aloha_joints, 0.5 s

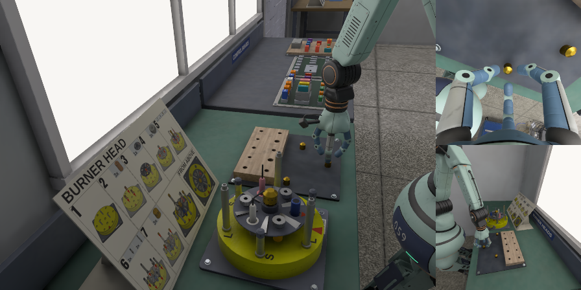R joints 57 17 137 17 22 45, 162 -277 902, 0 0 -100, -46 -89 0, 35, tips 0 -26 146, 22 13 147, -22 13 146. Torso joints 282. Base. Camera 542 529 1448, -5 -86 -51, -99 9 -5
[0.989, 0.304, 2.399, 0.294, 0.378, 0.790, 0.25, 0.000, -0.026, 0.146, 0.022, 0.013, 0.147, -0.022, 0.013, 0.146, 0.282, 0.000, 0.000, 0.000]

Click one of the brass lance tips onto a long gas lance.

[0.983, 0.351, 2.406, 0.340, 0.325, 0.747, 0.25, 0.000, -0.026, 0.146, 0.023, 0.013, 0.146, -0.023, 0.013, 0.146, 0.282, 0.000, 0.000, 0.000]
